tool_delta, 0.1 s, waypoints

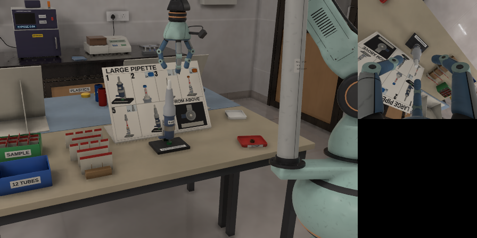R -6 245 1188, -2 100 1, -80 -1 -60, 69, tips 0 -43 146, 37 21 147, -37 21 146. Base. Camera 555, 0 35 94, 100 -1 0

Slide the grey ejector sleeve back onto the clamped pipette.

R566475491501501501500t500500500i500500500m500500501 B501500500
